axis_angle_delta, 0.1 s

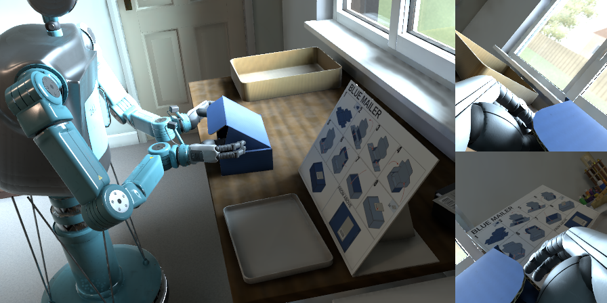R 551 -107 851, 90 42 -6, 43 -89 14, 46, tips 15 16 124, 21 77 125, 4 78 125. L 549 109 854, 95 -32 -5, -32 -94 -13, 0, tips 17 -40 124, 22 -54 126, 4 -54 124. Base. Camera 483 -1191 1457, 3 86 -50, 99 -10 -10

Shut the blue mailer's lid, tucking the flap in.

right position: -1.5 -0.2 0.0; rotation: -0.08 0.07 0.99 3.6; gripper: 4.6; thumb: 0.0 0.0 0.0; index: 0.0 0.0 0.0; middle: 0.0 -0.1 0.0
left position: 0.0 0.0 -0.1; rotation: 0.74 0.25 -0.62 0.5; thumb: -0.3 -2.1 -1.0; index: -0.2 2.0 -0.9; middle: 0.0 0.1 0.0
base: 0.0 0.0 0.0
